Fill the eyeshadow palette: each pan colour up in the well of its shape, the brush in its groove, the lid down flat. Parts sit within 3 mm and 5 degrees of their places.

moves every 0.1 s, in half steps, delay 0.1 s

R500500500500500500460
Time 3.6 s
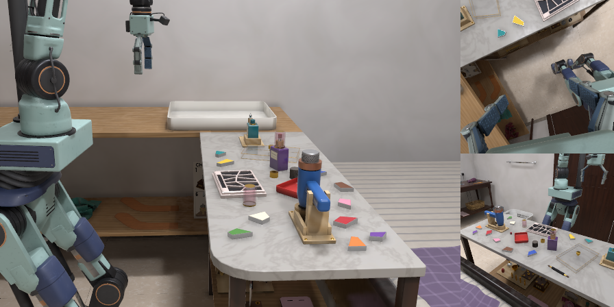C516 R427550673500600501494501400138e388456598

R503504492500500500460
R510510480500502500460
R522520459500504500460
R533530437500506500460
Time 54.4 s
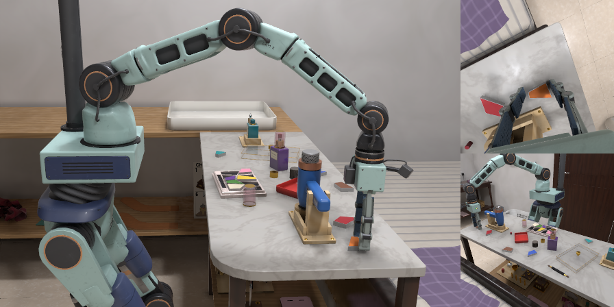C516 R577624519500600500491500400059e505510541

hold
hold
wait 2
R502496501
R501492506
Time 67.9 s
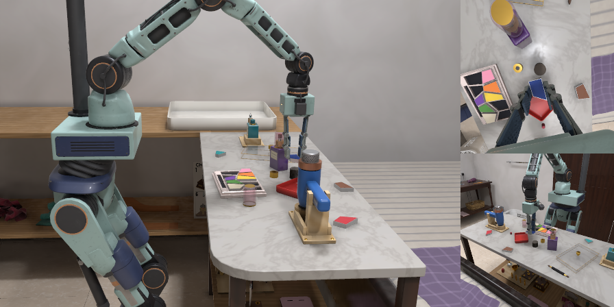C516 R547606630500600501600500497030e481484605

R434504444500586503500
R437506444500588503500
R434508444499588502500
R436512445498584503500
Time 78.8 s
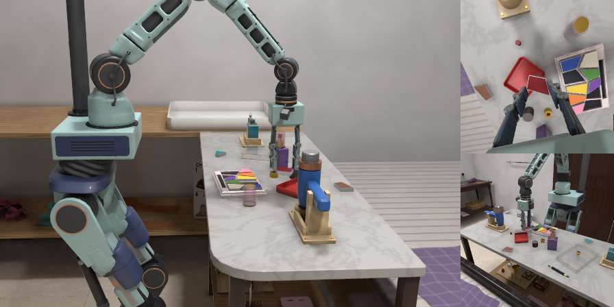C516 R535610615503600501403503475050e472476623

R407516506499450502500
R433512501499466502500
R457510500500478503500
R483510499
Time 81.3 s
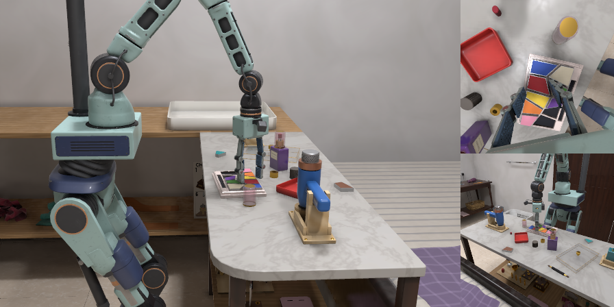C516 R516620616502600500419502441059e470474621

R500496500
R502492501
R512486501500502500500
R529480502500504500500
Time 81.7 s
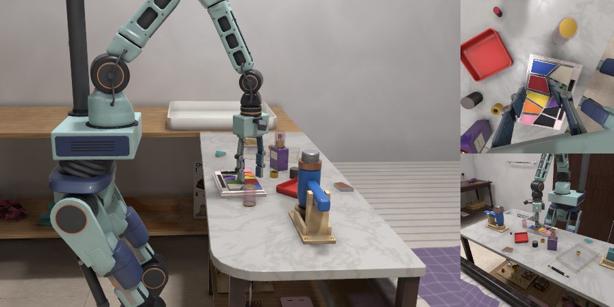C516 R517618616502600501419502442059e469473621

R554476502500506500500
R580476501500510500500
R603480504499512502500
R619486506499514502500
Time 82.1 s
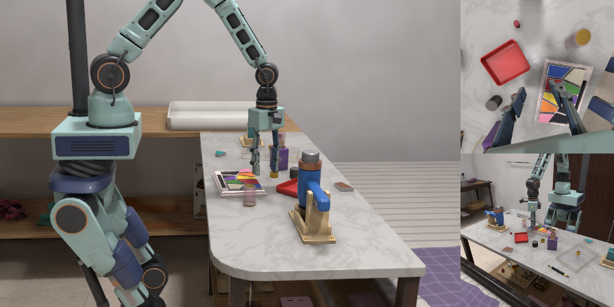C516 R533613617501600500415501448059e474478623

R626494507500514500500
R626502507501514498500
R626508507500516497500
R628514508498516499500
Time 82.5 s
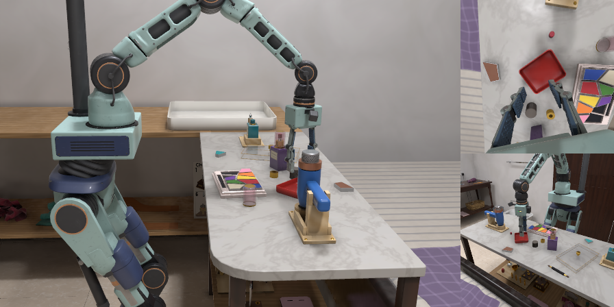C516 R561613619500600500409500458059e488495625

R621522507500514497500
R605528505500510497500
R579524503500508497500
R555520504501506496500
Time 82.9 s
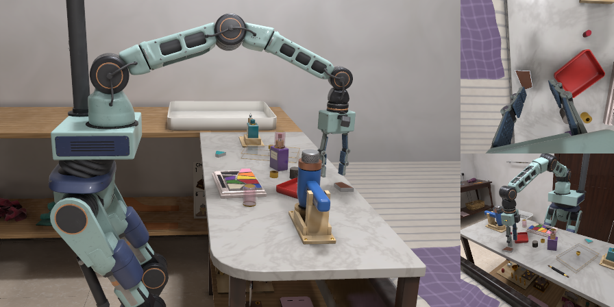C516 R583618620499600499406498466059e500521622

R532512502501504496500
R513504500
R506500499501500498500
hold
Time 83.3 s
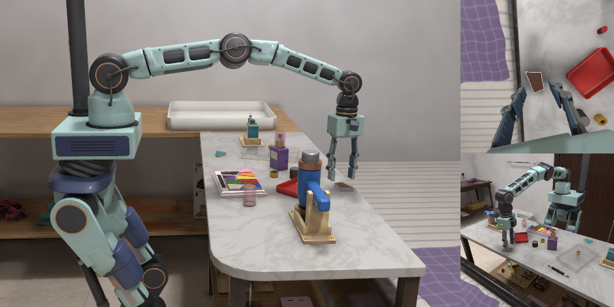C516 R587619620500600500405500467059e502528620

hold
R502514501500500500495
R502524501
R501524498
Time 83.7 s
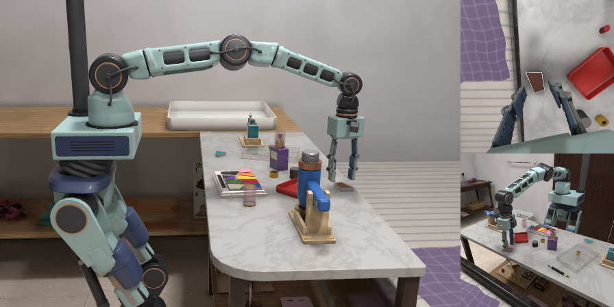C516 R587622620500600500405500467054e502530620

R500516500
R500510500
hold
hold
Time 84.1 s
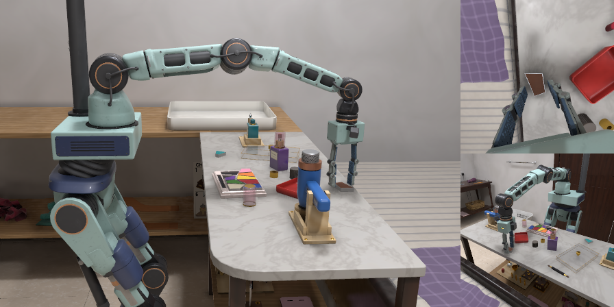C516 R587624620500600500405500467054e503532619

hold
R500500500500500500470
hold
hold
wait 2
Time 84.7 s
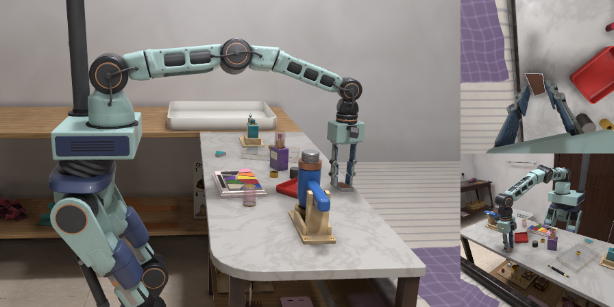C516 R587624620500600500405500467034e503532619

hold
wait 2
R500498500
R497494500
R488484503500494500500
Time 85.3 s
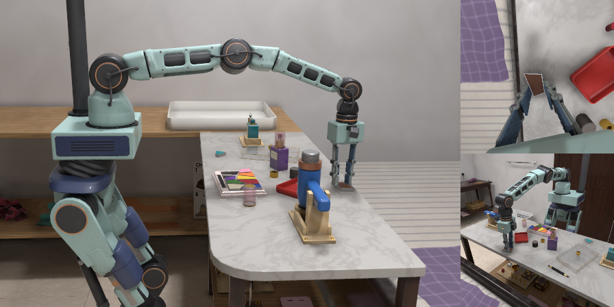C516 R587624620500600500405500467033e502531620

R472472506500488500500
R449456511500478500500
R428448515500470500500
R407452519500462500500
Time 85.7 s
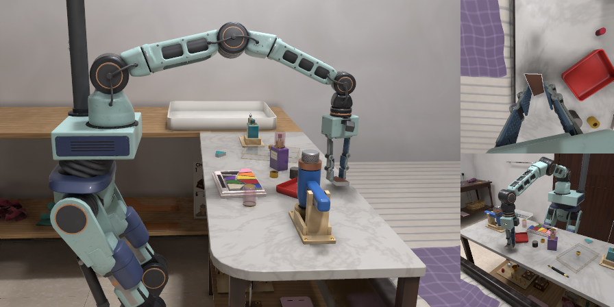C516 R581619621500600500409501458033e499517623

R392462522499458502500
R385478525499454504500
R379490525499452504500
R380498524499452504500
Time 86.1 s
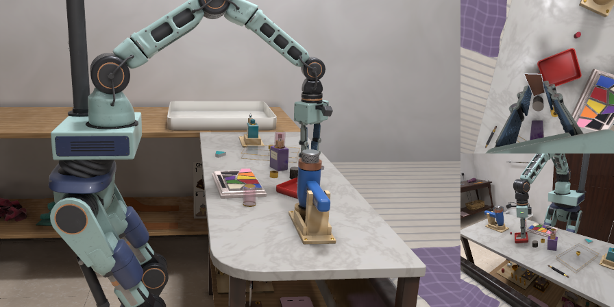C516 R556610627502600500430501428033e481486626

R382500525499452504500
R378502527500450503500
R378502527500450503500
R379506525499450502500
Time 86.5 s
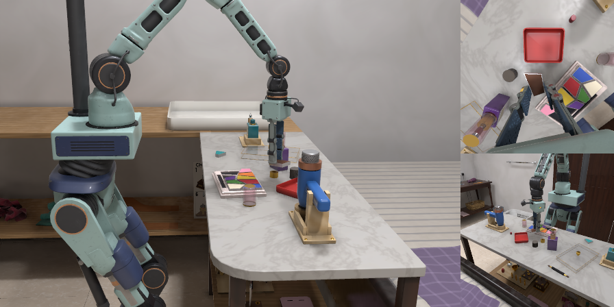C516 R529609633502600500462501408033e468473625

R385512525499454502500
R393518524500458503500
R415518518500464503500
R439516513500474503500
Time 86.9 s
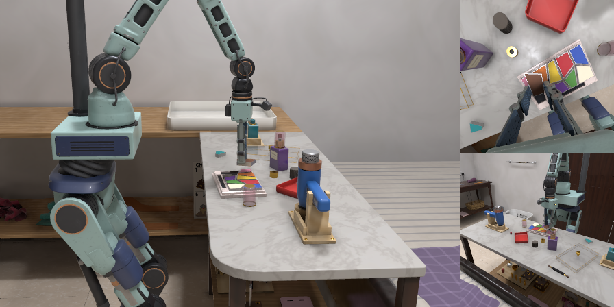C516 R505612638502600500495501400033e459467625

R463512509499484502500
R484510505
R496510502
R501508498
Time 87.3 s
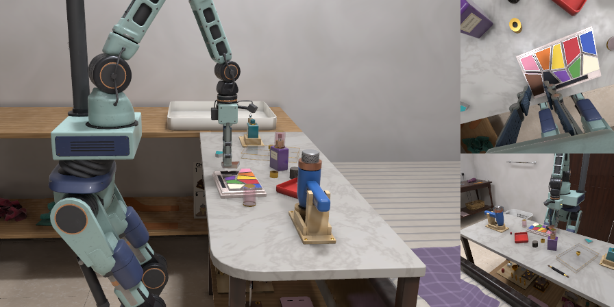C516 R498615640501600500506500400033e459467626

R501506498
R500506500
R500504500
R500502500
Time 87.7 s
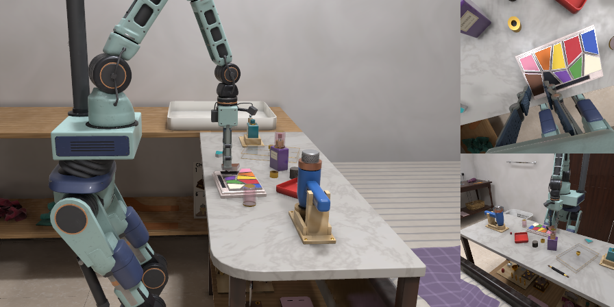C516 R498616640501600500505500400033e460468626

hold
hold
R500506500
R498512499
R499516502
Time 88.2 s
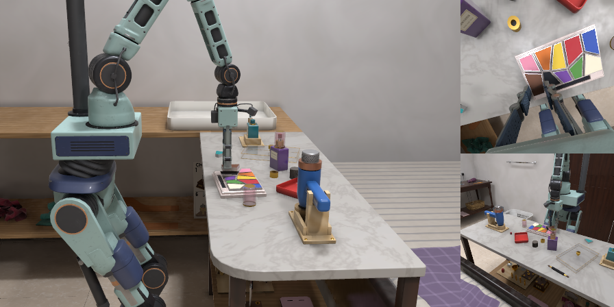C516 R498618640501600500505500400033e461469627

R499516502
R500514500
R500510500
R500504500
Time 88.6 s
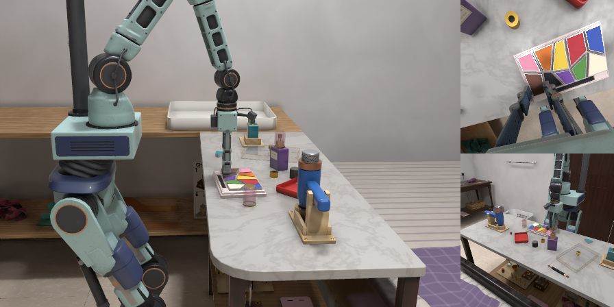C516 R498621640501600500505500400033e463471628

hold
hold
R500502500500500500521
hold
hold
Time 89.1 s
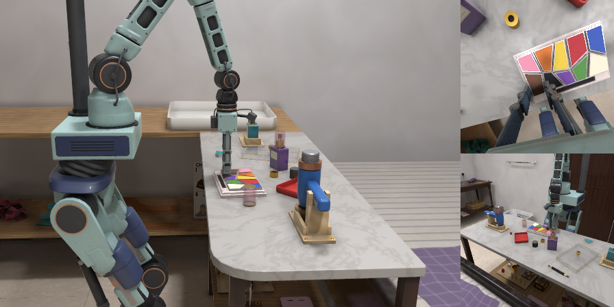C516 R498621640501600500505500400038e463471628

hold
hold
hold
R500494500
R500484500
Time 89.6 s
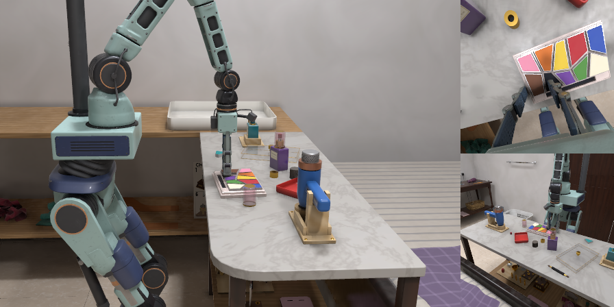C516 R498621640501600500505500400054e463471628

R500476500
R500472500
R500478500
hold
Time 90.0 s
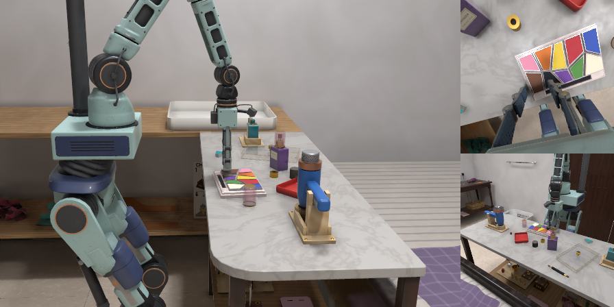C516 R498616640501600500505500400054e459467626

hold
hold
B500501500
B500504500
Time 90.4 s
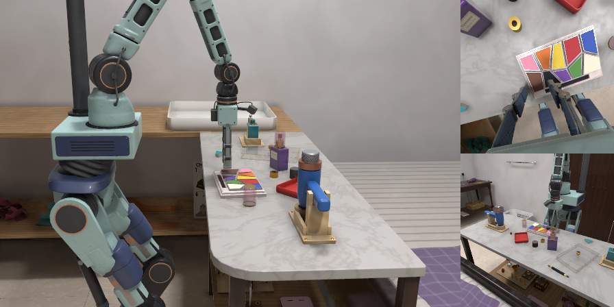C516 R498615640501600500505500400054e459467626

R500500500 B501508500
B501513500
B501517500
B501521500
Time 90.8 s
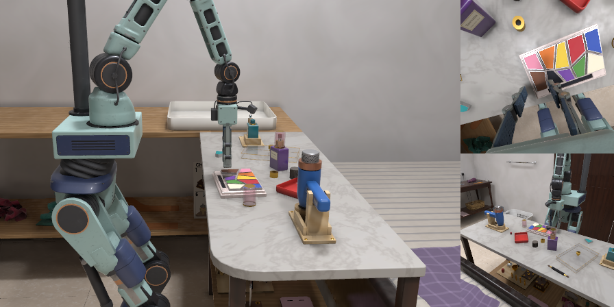C516 R498615644501600500505500400054e459467631

B502525500
B502528500
B503531500
B503533500
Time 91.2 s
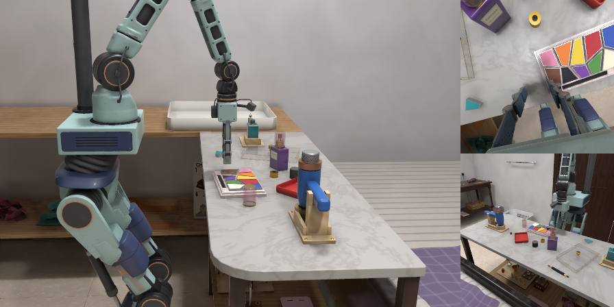C516 R498615655501600500505500400054e459467644

B503535500
B502535500
B502537499
B503538499
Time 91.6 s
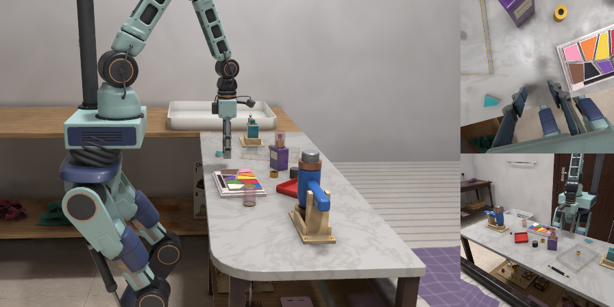C516 R498615671501600500505500400054e459467659

B503537500
B503535500
B502535500
B502533500
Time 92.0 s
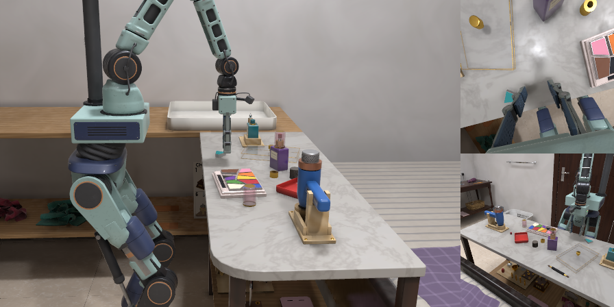C516 R498615687501600500505500400054e459467676

B502531500
B502527500
B502525500
B502521500
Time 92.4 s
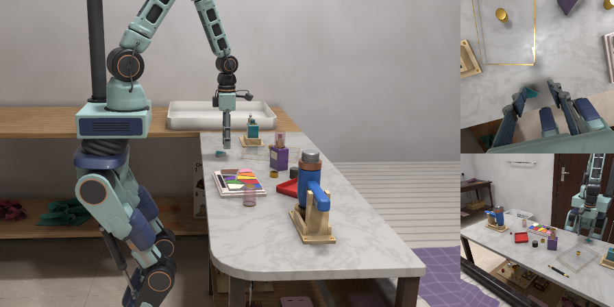C516 R498615699501600500505500400054e459467686

B501517500
B501513500
B501509500
hold
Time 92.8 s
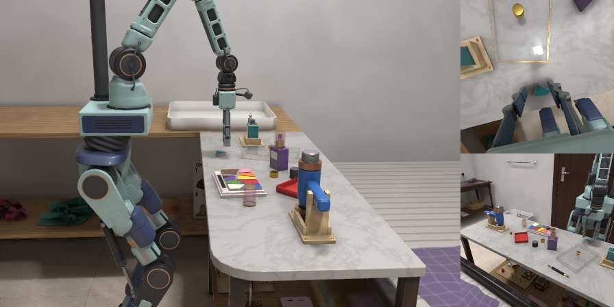C516 R498615708501600500505500400054e459467694

hold
hold
hold
hold
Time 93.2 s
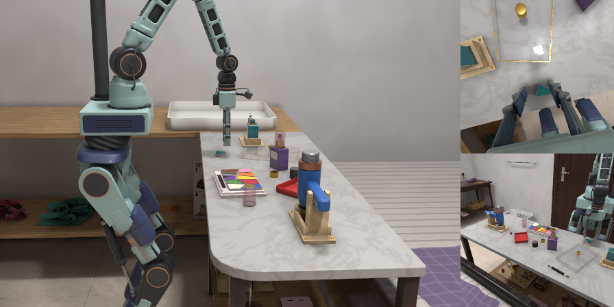C516 R498615708501600500505500400054e459467694

R497502498500508500510
R494502495500518500500
R487504490500532500500
R484506485502544501500
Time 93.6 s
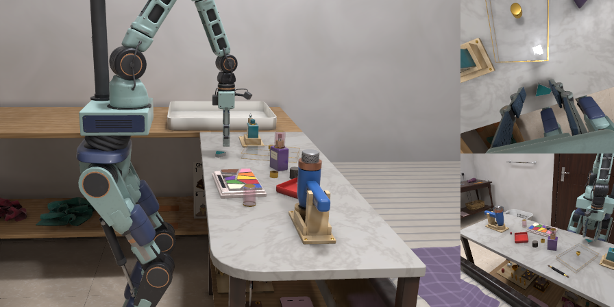C516 R497616707501600500495500400064e458467695

R482508484502548501500
R482508484500548500500
R486506489499538502500
R494502495500522500500
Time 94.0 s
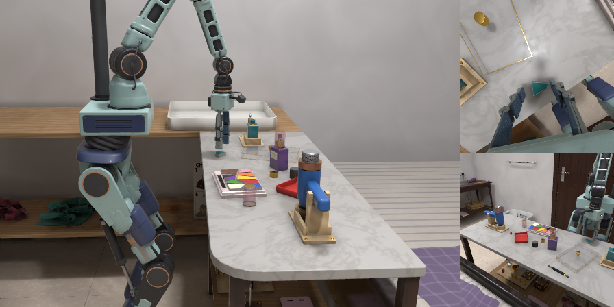C516 R493617704500600500461500408064e458467696

R496506495500510500500
R498510499
R500510500
R500508500500500500500
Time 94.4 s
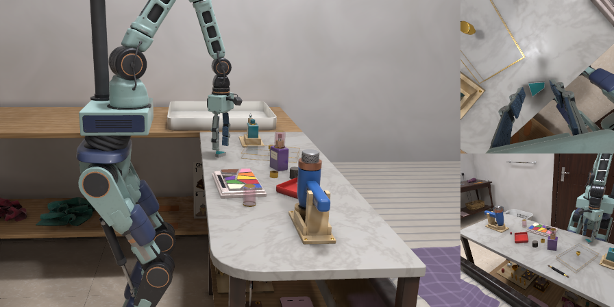C516 R492619703500600500454500411064e459468697

hold
R500504500
hold
hold
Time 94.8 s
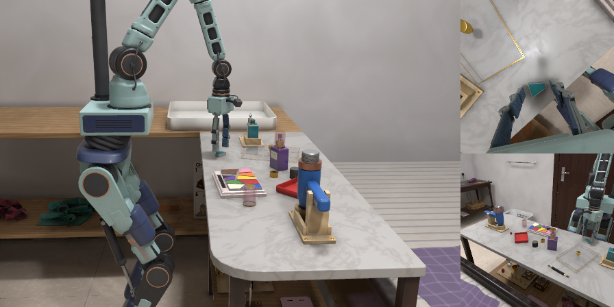C516 R492620703500600500454500411064e460469697

hold
R499510502
R499518502
R499518502
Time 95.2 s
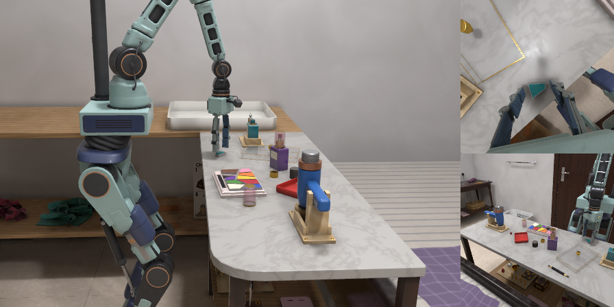C516 R492621703500600500454500411064e460469697

R500514500
R502508501
hold
hold
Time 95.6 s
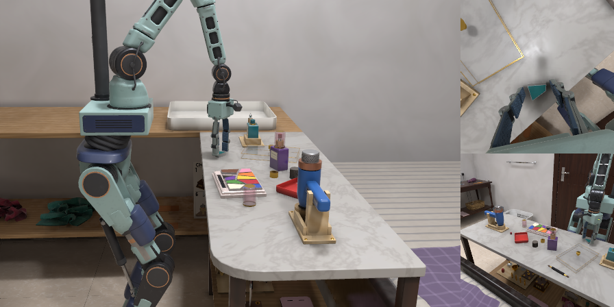C516 R492624703500600500454500411064e463471698

hold
R498500499500500500469
hold
hold
hold
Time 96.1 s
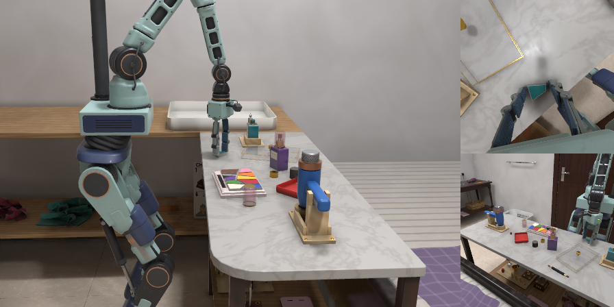C516 R492624703500600500454500411047e463471698

hold
hold
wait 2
R500498500
R501494496500496500500
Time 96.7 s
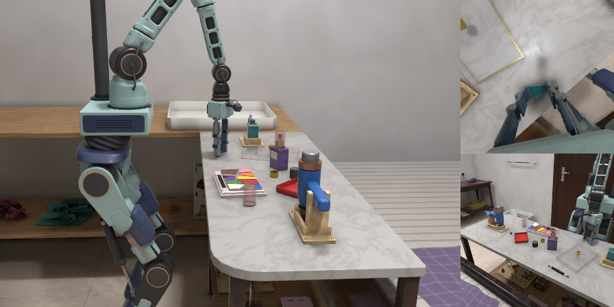C516 R492624703500600500454500411043e463471698

R502486481500484500500
R504476465500470500500
R506470444502450501500
R509466423502430501500
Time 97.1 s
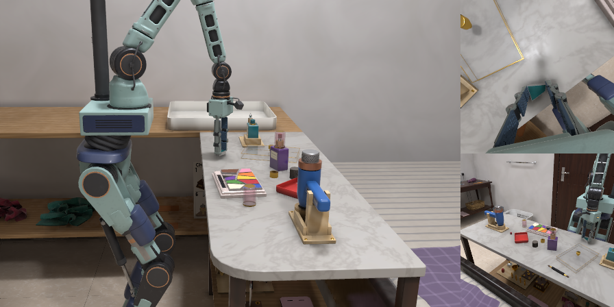C516 R493620698500600500470500405043e461468690

R511468405500418500500
R510474399500412500500
R510478396499408502500
R511480395498408499500
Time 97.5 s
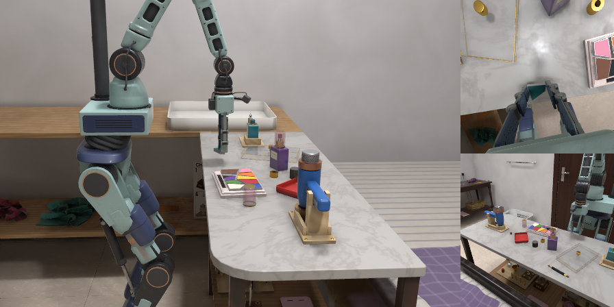C516 R495614677500600501533501406043e457464670

R512484396498408499500
R511488395500408500500
R511496395500406500500
R511504397501408498500
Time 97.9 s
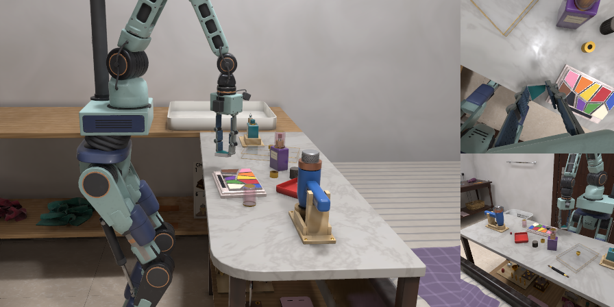C516 R498610654500600501586501449043e452465653

R508512408498418499500
R507516422498432499500
R506514444498450499500
R504512465498468499500
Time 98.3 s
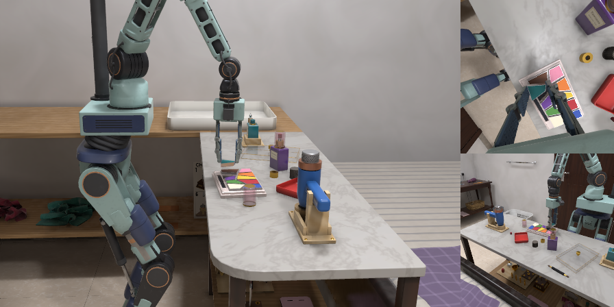C516 R500613635500600502600500505043e451470639

R502510484498486499500
R501510496500496500500
R500510500
R500508500
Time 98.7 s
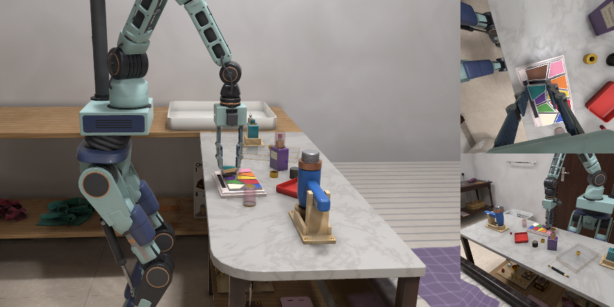C516 R500615632500600502599500515043e452472636

R500506500
hold
hold
hold
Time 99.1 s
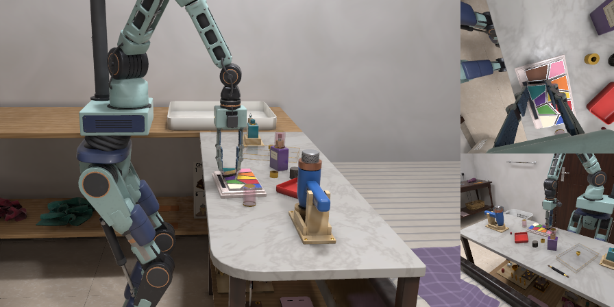C516 R500616632500600502599500515043e453472636

R502504501498500499500
R502510501
R500512503
R502512501500502500500
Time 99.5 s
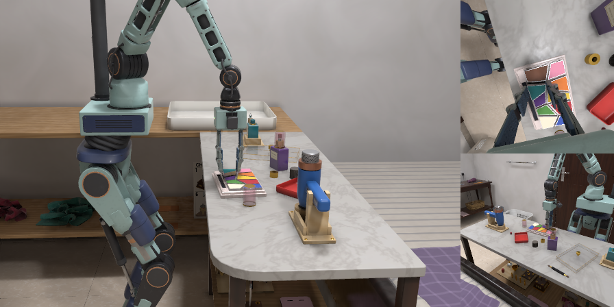C516 R500618632501600501599499515043e454473636

R500510500
R500506500
R500502500
hold
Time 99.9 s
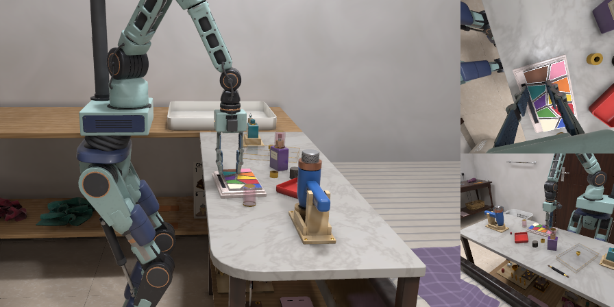C516 R500620632501600501599499514043e455474636

hold
R500500500500500500510
R500500500500500500508
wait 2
R500498500
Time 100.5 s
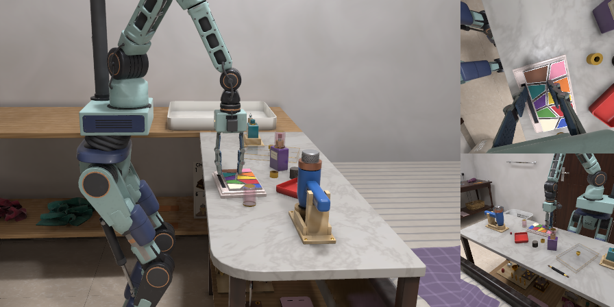C516 R500620632501600501599499514052e456474636

R502494501
R513486500
R532480497
R558478497500502500500
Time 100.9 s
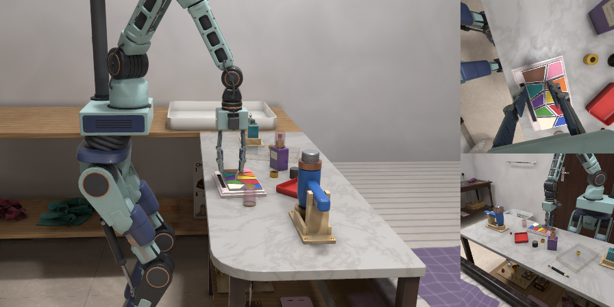C516 R504617632501600501599499514052e455474636

R588476497500504500500
R613474501500504500500
R621478507499506502500
R629482519498506499500
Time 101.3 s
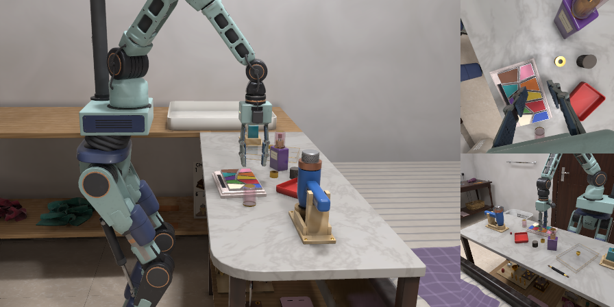C516 R527611633500600501599500510052e464480637

R628490534498506499500
R623494547498506499500
R617498561498506499500
R606502575500508497500
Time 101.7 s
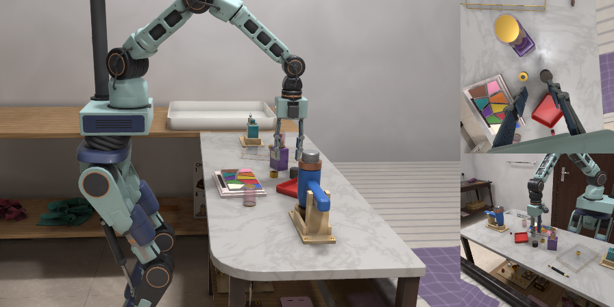C516 R554610643499600501600501506052e480492643

R594508588500508497500
R583514602498506496500
R570522612498506496500
R555524618500506497500
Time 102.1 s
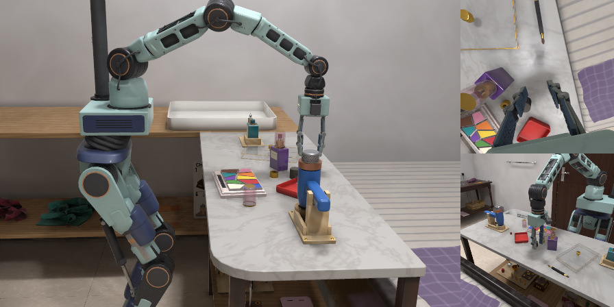C516 R572613665500600500600500500052e493505657

R541524623501506498500
R531522617498504499500
R524520607498504499500
R515516588501504498500
